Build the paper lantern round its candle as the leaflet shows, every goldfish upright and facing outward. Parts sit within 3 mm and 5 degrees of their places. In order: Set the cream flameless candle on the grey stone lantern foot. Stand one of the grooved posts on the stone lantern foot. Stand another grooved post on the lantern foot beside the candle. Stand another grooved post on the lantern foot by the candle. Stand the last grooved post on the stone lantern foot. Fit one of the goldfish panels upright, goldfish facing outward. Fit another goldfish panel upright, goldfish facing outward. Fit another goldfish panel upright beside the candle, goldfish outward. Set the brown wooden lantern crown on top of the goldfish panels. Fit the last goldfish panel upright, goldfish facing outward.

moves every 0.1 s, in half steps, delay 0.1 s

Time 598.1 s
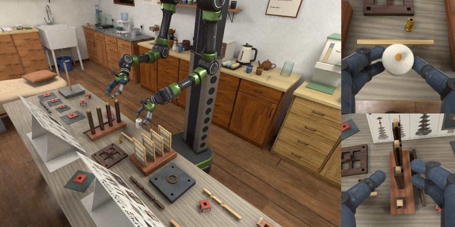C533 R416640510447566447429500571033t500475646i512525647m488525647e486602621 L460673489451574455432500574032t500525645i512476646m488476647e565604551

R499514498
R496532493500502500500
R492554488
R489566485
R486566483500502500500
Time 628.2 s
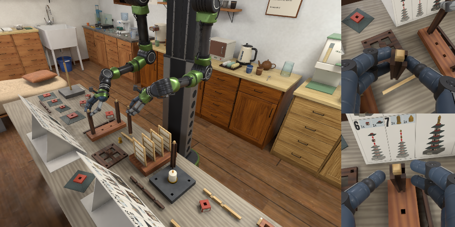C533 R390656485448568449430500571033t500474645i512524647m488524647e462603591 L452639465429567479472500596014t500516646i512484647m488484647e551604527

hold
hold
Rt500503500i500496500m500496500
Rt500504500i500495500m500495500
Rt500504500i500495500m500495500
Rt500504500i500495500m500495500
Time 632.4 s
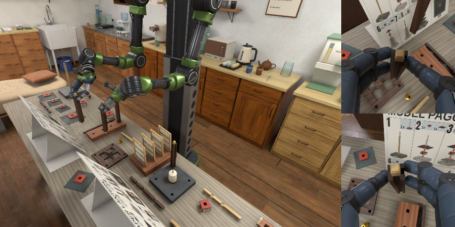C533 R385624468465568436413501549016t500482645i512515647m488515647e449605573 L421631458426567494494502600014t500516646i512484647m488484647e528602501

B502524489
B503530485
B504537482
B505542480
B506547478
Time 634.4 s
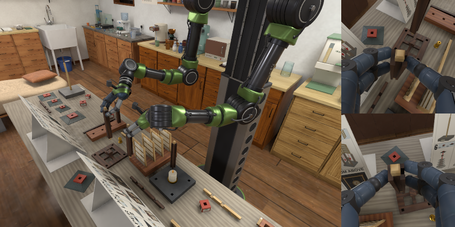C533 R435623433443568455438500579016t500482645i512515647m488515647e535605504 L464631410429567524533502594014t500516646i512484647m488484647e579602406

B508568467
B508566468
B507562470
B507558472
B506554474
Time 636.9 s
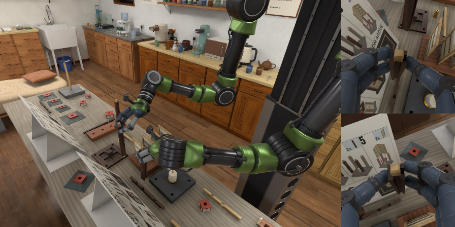C533 R455624407434568468457500590016t500482645i512515646m488515646e567605457 L482635384438567541557502582014t500515645i512484647m488484647e592602354

L553564584500524500500
L545570572500522500500
L532568549500516500500
L520560530502512499500
L510540514
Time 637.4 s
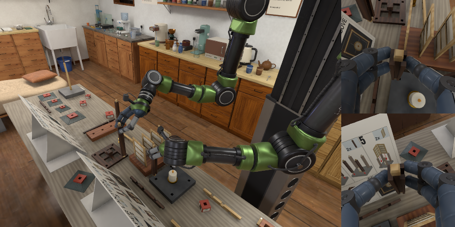C533 R455623407434568468457500590016t500482645i512515646m488515646e567605457 L491647400445567550568502573014t500515645i512484647m488484647e596603356

L506520505
hold
hold
hold
L502506499498498501500
L502514501496498501500
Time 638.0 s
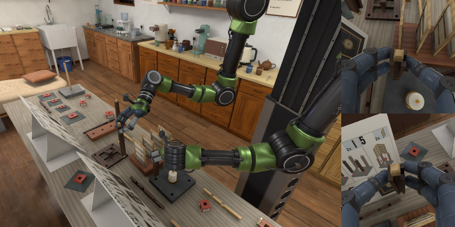C533 R455623407434568468457500590016t500482645i512515646m488515646e567605457 L492652401447567552571501571014t500515645i512484647m488484647e595603357

L502520501
L502518501
L502516499
L502516499
L502518499
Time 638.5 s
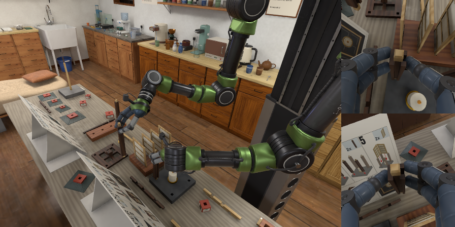C533 R455624407434568468457500590016t500482645i512515646m488515646e567605457 L492655401446567550570503571014t500515645i512484647m488484647e595603357

L502518499
hold
Lt500493497i500508497m500508497
L502502499
hold
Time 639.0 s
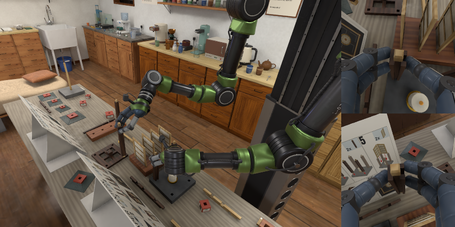C533 R455624407434568468457500590016t500482645i512515646m488515646e567605457 L492658401446567550570503571014t500515645i512484647m488484647e594603357

hold
hold
Lt500496499i500504499m500503499
Lt500499500i500500501m500500501
Lt500501500i500498500m500498500
Lt500503500i500497500m500497500
L502500501t500504499i500496499m500496499
Lt500508500i500493500m500494500
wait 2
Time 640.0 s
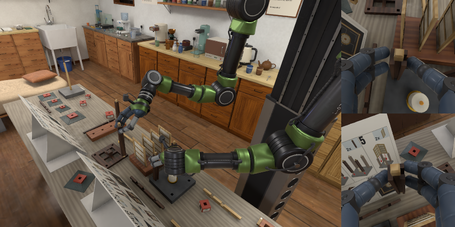C533 R455624407434568468457500590016t500482645i512515646m488515646e567605457 L492659401446568550570503571027t500522645i512478647m488478647e594603357

Lm500498500
hold
L505488496
L510472493
R511502496 L518446484
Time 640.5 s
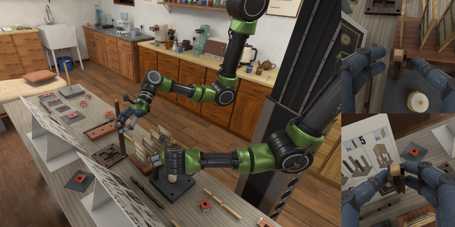C533 R455624407434568468457500590016t500482645i512515646m488515646e567605457 L492657401446567550570503572032t500525645i512476647m488476647e595603357

R526506490500496500500 L525420478
R549516481500492500500 L539404469501498502500
R572524469500488500500 L556402458500494500500
R593532461500486500500 L578424447500488500500t500496501i500506500m500505500
R607538454500484500500 L598458437501482498500
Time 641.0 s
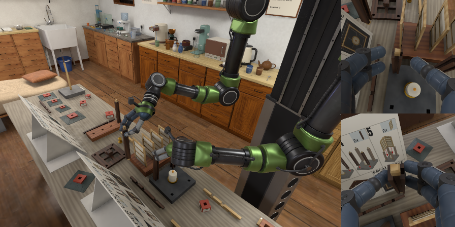C533 R462626404436568466453500588016t500482645i512515646m488515646e571605458 L498643396445567549569503573032t500525645i512476647m488476647e602604356

R615540452500484500500 L612492430501476498500t500495500m500505500
R618542449500482500500 L620512428501472498500t500497499i500503499
R618544449500482500500 L622520427499472498500t500494498i500505499m500505499
R618544449500480500500 L621522425499472498500t500499500i500501500m500501500
R617544452500482500500 L622522427499472498500i500499500
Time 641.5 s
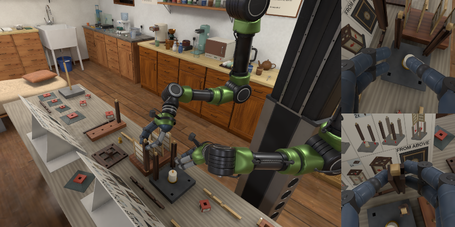C533 R484634394440568459444500583016t500482645i512515646m488515646e586604463 L520641382439568540556501583018t500518645i512483646m488483646e626604357

R617544452500482500500 L618522428501472498500
R614548455498482501500 L607520438501474498500
R602556458498482501500 L587516450499478498500
R580562467498484499500 L562512464499484498500
R552562480499488498500
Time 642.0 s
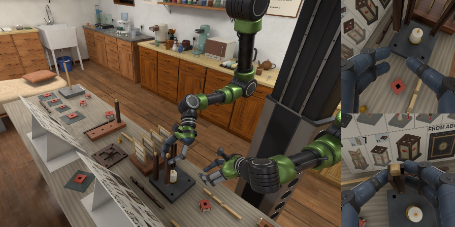C533 R506644385445568452434500575016t500482645i512515646m488515646e595601473 L540645369434569530541500591020t500519645i512481646m488482647e647598369

R526550490m500494498
R511532496500496500500
R504516499 L502500499
hold
hold
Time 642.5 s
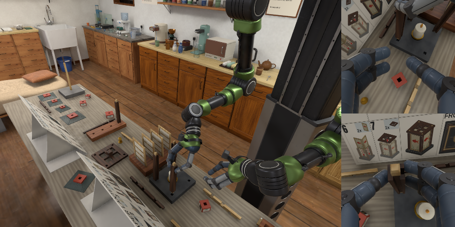C533 R511652383447568450431500573016t500482645i512515646m488515646e596601475 L543646367433569528539500592020t500519645i512481646m488482647e650596374

hold
hold
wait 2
R498500501 L498500501
hold
hold
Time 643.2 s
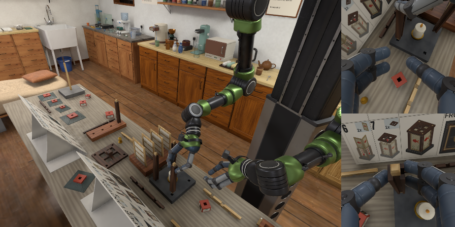C533 R511652383447568450431500573016t500482645i512515646m488515646e596601475 L543646367433569528539500592020t500519645i512481646m488482647e650596374

L500500500
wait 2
R502508499
R502516499498500501500
R502520499
R502518499498498501500
R502518499
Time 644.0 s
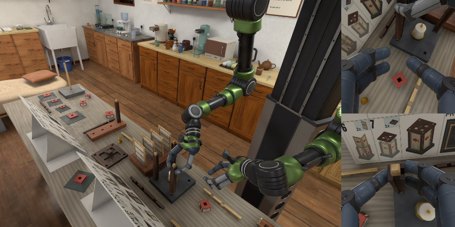C533 R510654383447568449431500573016t500482645i512515646m488515646e595601475 L543646367433569528539500592020t500519645i512481646m488482647e650596373

R500516500
R500518500
R500518500
R500514500
hold
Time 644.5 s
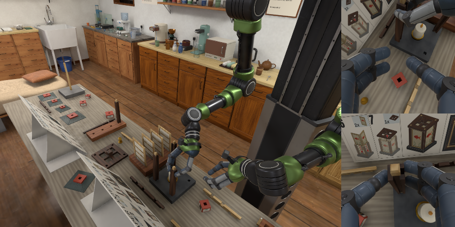C533 R510658383447568449431501572016t500482645i512515646m488515646e595601474 L543646367433569528539500592020t500519645i512481646m488482647e650596373

hold
R502502501
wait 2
Rt500506498i500495499m500496499
Rt500502499i500498499m500499499
Rt500499500i500501500m500501500
Rt500498500i500502500m500502500
Rt500497500i500503500m500503500
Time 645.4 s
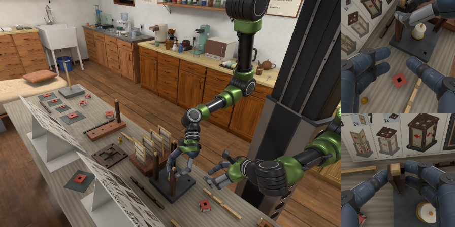C533 R511658383447567449431501572017t500481645i512516647m488516646e595601474 L543646367433569528539500592020t500519645i512481646m488482647e650596373

Rt500496500i500504500m500504500
Rt500494500i500507500m500507500
Rt500496500
hold
Ri500502500
